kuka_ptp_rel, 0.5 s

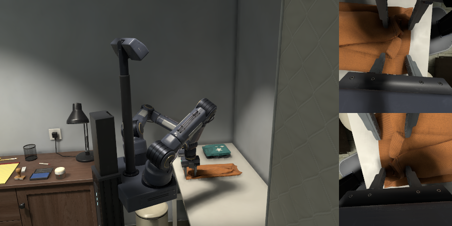R joints -20 65 14 108 -73 26 27, 375 63 778, 9 15 -98, 94 -34 3, 48. L joints 51 72 56 106 -69 55 -69, 406 143 779, -14 -42 -90, -94 35 -2, 48. Torso joints 532. Base. Camera -498 -1456 1702, 42 86 -29, 90 -44 -3

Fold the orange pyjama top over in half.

R: PTP_REL {A1 0.99, A2 0.03, A3 0.39, A4 -0.67, A5 0.66, A6 0.43, A7 -1.81}
R: GRIP(29.4)
L: PTP_REL {A1 -0.46, A2 0.30, A3 0.07, A4 -0.95, A5 0.07, A6 -0.28, A7 -0.10}
L: GRIP(28.5)
